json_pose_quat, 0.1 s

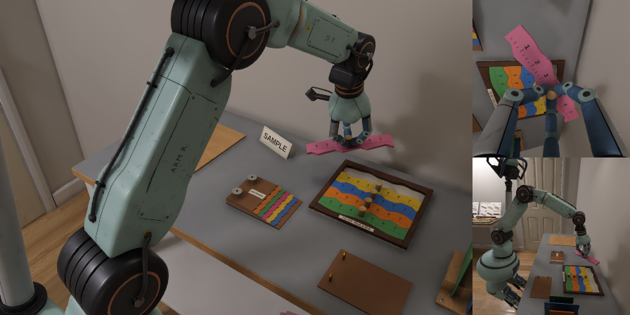R 577 -102 130, 26 -4 -96, 86 -44 25, 8, tips 0 -12 146, 11 6 145, -10 6 146. Base. Camera -214 -358 665, 64 48 -60, 59 -81 -2
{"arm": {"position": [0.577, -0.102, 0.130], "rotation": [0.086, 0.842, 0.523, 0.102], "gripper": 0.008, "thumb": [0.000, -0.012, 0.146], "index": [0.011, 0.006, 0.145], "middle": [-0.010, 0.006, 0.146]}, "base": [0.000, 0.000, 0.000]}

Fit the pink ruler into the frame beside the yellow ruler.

{"arm": {"position": [0.600, -0.157, 0.102], "rotation": [0.048, 0.918, 0.390, 0.059], "gripper": 0.000, "thumb": [0.000, 0.001, 0.139], "index": [-0.005, -0.002, 0.135], "middle": [0.008, -0.005, 0.134]}}
